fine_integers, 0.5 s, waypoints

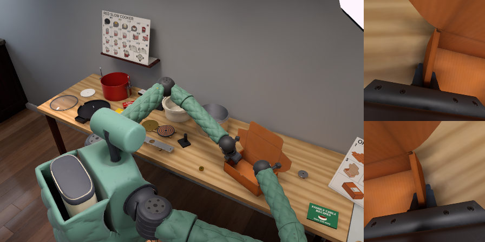R 750 -263 20, 43 2 -90, 6 -100 0, 9. L 732 -29 19, 42 4 -91, 7 -100 -1, 9. Base. Camera -214 -872 1289, 45 65 -62, 81 -58 -2
74979,-26328,2026,-30511,-995,-6933,923,73177,-2903,1858,-30463,-1074,-6652,947,0,0,0

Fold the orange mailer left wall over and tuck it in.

75607,-26128,2701,-30345,-941,-7213,3323,73808,-2869,2596,-30337,-1109,-7254,3158,0,-1,4
